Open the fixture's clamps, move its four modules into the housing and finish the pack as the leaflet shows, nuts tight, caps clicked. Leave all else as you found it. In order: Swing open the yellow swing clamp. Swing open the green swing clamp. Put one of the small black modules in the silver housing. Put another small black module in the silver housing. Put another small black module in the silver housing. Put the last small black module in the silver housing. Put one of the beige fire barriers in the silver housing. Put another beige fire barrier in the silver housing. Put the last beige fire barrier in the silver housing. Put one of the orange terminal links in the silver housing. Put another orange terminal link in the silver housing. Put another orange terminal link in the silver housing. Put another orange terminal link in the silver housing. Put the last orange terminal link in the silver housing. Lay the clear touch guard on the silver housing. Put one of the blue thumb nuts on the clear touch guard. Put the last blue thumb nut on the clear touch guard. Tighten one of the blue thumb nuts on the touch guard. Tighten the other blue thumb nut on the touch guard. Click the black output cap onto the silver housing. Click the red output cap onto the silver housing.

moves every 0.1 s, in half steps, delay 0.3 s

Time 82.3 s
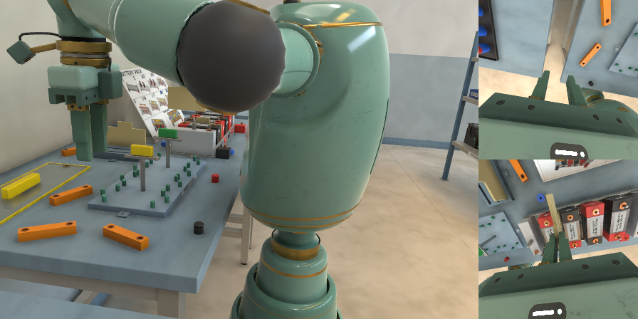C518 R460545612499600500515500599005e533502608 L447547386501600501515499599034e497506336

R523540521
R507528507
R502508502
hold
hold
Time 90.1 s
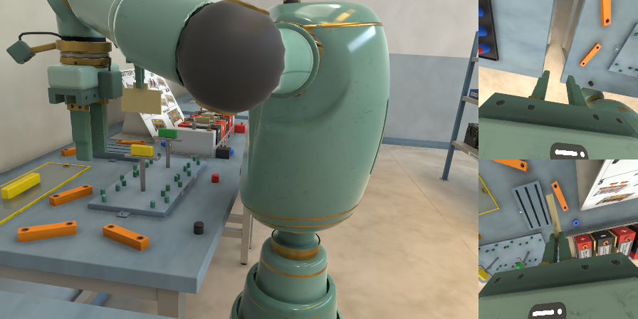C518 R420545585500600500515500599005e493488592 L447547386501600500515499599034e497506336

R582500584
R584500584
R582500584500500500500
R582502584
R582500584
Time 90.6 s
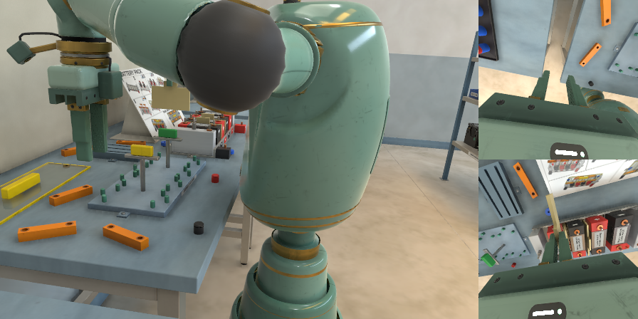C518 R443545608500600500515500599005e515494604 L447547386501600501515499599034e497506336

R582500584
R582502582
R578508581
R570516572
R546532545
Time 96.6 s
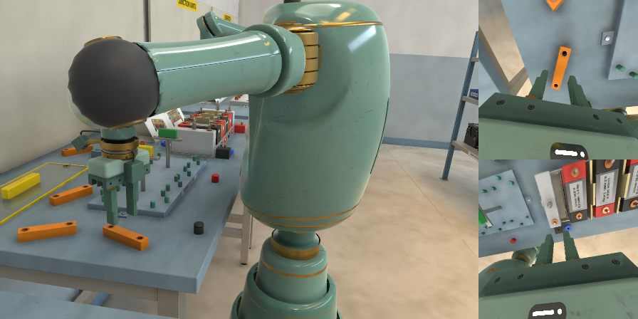C518 R476547574500600500515500599020e538506609 L447589419500600500550500587040e467515352

L503534504
L502530502
L502528500
L500522498
L500512500
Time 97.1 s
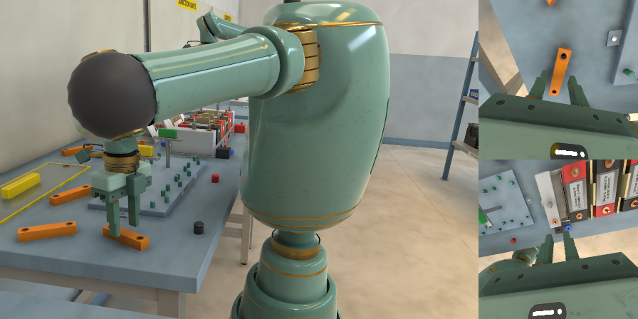C518 R476547574500600500515500599020e538506609 L448598420500600500550500587040e466519354

L500504500
L502502500
hold
hold
L500498500500500500470
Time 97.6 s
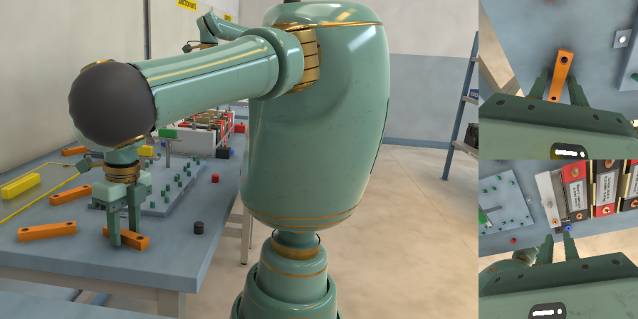C518 R476547574500600500515500599020e538506609 L448601420500600500550500587040e466521354

hold
hold
hold
hold
hold
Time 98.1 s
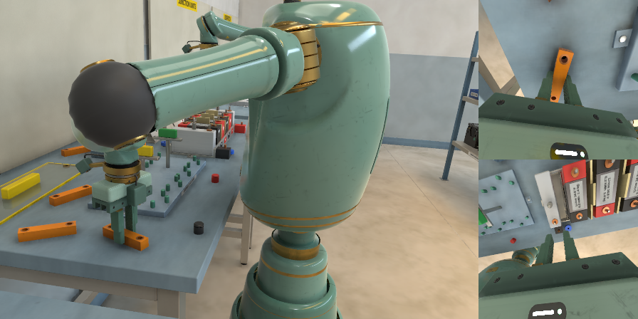C518 R476547574500600500515500599020e538506609 L447601420500600500550500587021e466521354

L502478500500502500500
L504452499
L502426500
L500406500
L500396500500500498500
L500394502
L500396502
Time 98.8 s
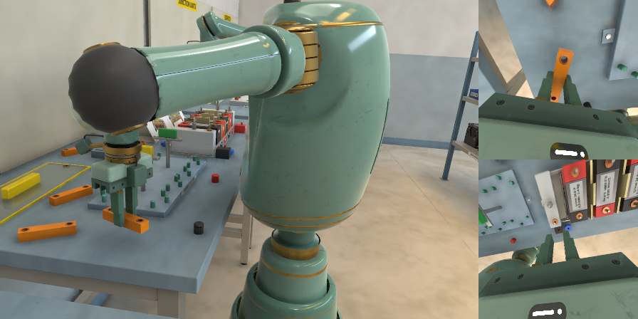C518 R476547574500600500515500599020e538506609 L448583420500600500551500586021e467514352

L500400500
L502420500
L502446500
L500472500
hold
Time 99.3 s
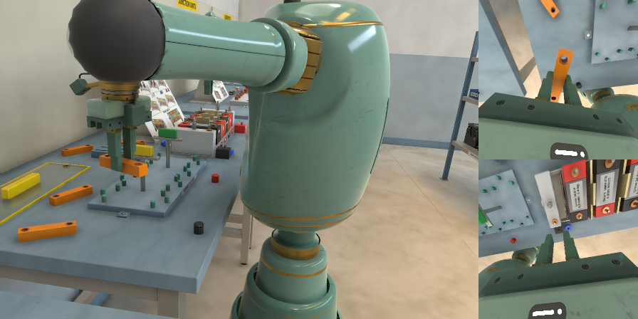C518 R476547574500600500515500599020e538506609 L448558420500600500551500586021e469502350

hold
L500498500
hold
B501495498
B504486493
B506476488
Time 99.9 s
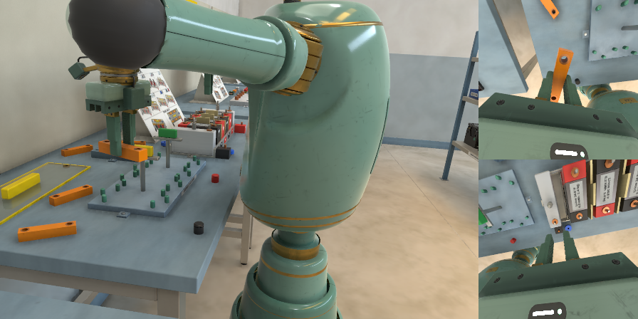C518 R476547574500600500515500599020e538506609 L448556420500600500551500586021e469500351

B508466484
B510458481
B511452477
B512446474
B513441473
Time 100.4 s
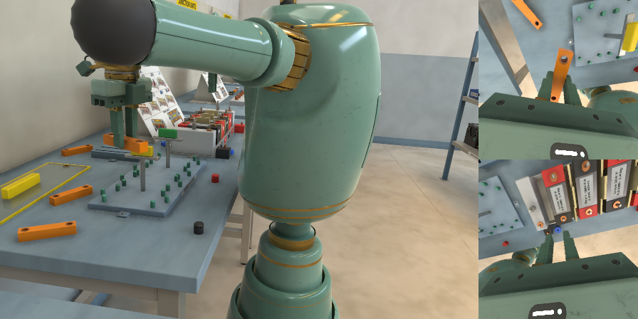C518 R480547593500600500520500598020e544506624 L444556440500600500555500584021e462500370

B514439472
B514438471
R501498498 B513440472
B513443473
B512447475
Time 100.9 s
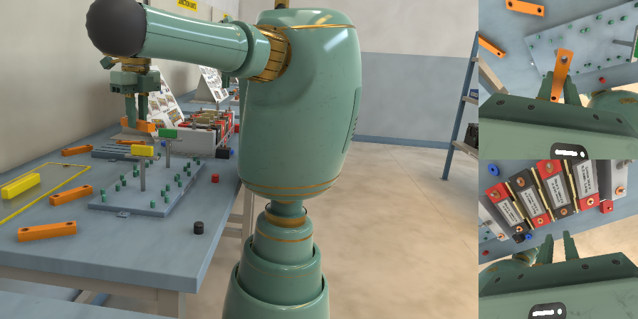C518 R493547636500600500531500595020e559506656 L440556488500600500564500577021e451500412

B510454478
B509461482
B508470486
B505479490
B502489495
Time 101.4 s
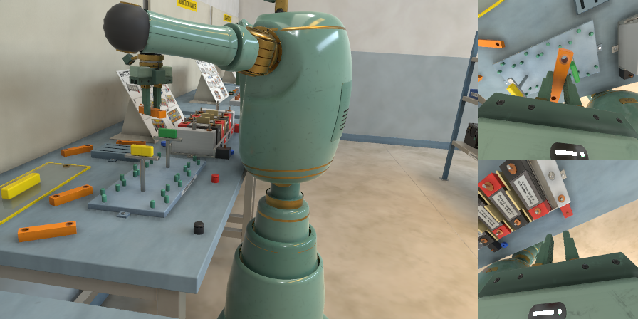C518 R506547664500600500539500592020e575506682 L441556521500600499570500571021e445500449

hold
hold
hold
hold
hold
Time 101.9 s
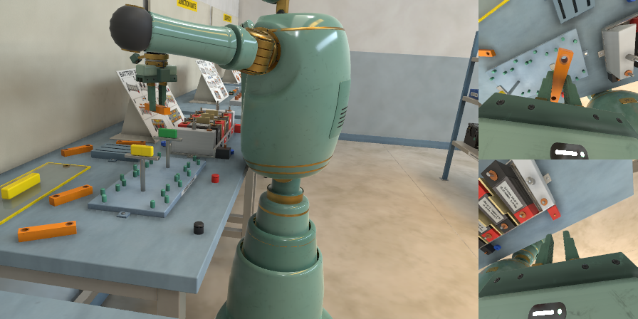C518 R509546670500600500540500591020e578506687 L442556528500600500571500570021e444500456

hold
hold
hold
hold
L514500518500508500500
